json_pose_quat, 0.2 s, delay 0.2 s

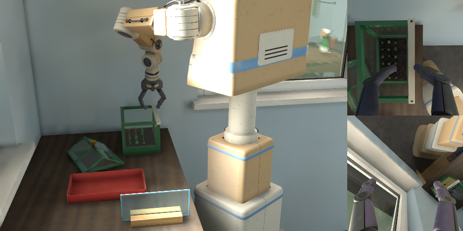R 279 -376 1221, 0 0 -100, -11 99 0, 126, tips 0 -74 146, 0 74 147. L 462 51 933, 25 -16 -96, -54 -84 0, 37, tips 0 28 146, 0 -26 146. Base. Camera -846 1102 1490, 70 -63 -34, -67 -74 -1
{"right": {"position": [0.279, -0.376, 1.221], "rotation": [0.001, -0.057, 0.998, -0.002], "gripper": 0.126, "thumb": [0.000, -0.074, 0.146], "index": [0.000, 0.074, 0.147]}, "left": {"position": [0.462, 0.051, 0.933], "rotation": [0.042, 0.949, -0.277, 0.143], "gripper": 0.037, "thumb": [0.000, 0.028, 0.146], "index": [0.000, -0.026, 0.146]}, "base": [0.000, 0.000, 0.000]}

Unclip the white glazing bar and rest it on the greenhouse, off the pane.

{"right": {"position": [0.279, -0.375, 1.222]}, "left": {"position": [0.459, 0.030, 0.931], "rotation": [0.043, 0.945, -0.291, 0.143], "gripper": 0.038, "thumb": [0.000, 0.027, 0.146], "index": [0.000, -0.027, 0.146]}, "base": [0.000, 0.000, -0.001]}
